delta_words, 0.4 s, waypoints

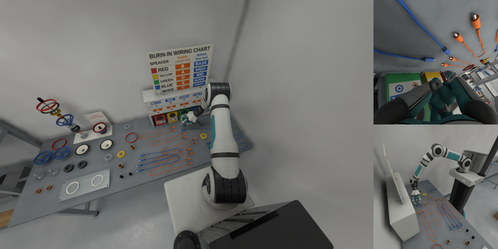R -20 870 674, -62 78 -4, -78 -63 -3, 44, tips 0 33 66, -11 14 90, 17 23 146, -17 23 146, 17 5 83. Base. Camera 918, 0 80 61, 100 0 0

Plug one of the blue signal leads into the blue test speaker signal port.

R up 1 away 1 tipaway 0 close 3t500497532i517484433m500500500r500500499l479500437 B500500500
